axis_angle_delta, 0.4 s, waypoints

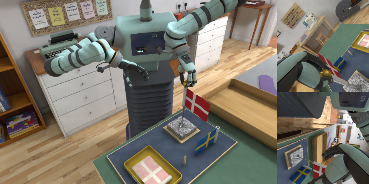R 419 -89 276, 57 39 -72, -61 79 -6, 70, tips 13 -2 105, 17 81 106, 3 81 105. L 471 98 279, 0 1 -100, -92 -40 -1, 15, tips 16 -26 104, 21 -53 105, 5 -54 105. Base. Camera 1079 -129 689, -82 4 -57, 10 99 -6

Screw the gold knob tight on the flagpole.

right position: 0.0 0.1 0.0; rotation: -0.98 -0.10 -0.14 0.1; gripper: 7.0; thumb: 0.0 0.0 0.0; index: 0.0 0.0 0.0; middle: 0.0 0.0 0.0
left position: 0.0 0.0 0.1; rotation: -0.05 0.03 -1.00 10.4; gripper: 0.0; thumb: -0.5 -2.8 -1.3; index: -0.3 1.5 -0.6; middle: 0.0 1.4 -0.7
base: 0.0 0.0 0.0
